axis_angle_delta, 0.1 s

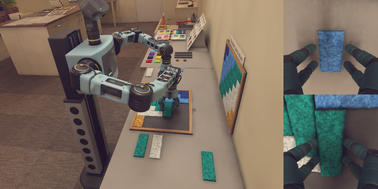R 426 -7 26, -11 0 -99, 99 0 -11, 43, tips 19 -30 131, 19 30 131, -19 30 131, -19 -30 131. L 389 326 21, -1 0 -100, -100 -5 1, 52, tips 19 34 131, 19 -34 131, -19 -34 131, -19 34 131. Base. Camera 495 -942 711, -19 82 -53, 98 18 -7

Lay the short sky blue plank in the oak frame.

right position: 0.0 0.3 -0.1; rotation: 0.14 -0.93 -0.33 0.1; gripper: 2.8; thumb: 0.0 0.3 0.0; index: 0.0 -0.5 -0.1; middle: 0.0 -0.6 -0.1; ring: 0.0 0.6 -0.1
left position: 0.0 0.0 -0.7; rotation: -0.10 -0.99 -0.12 0.2; gripper: 5.2; thumb: 0.0 0.0 0.0; index: 0.0 0.0 0.0; middle: 0.0 0.0 0.0; ring: 0.0 0.0 0.0
base: 0.0 0.0 0.0
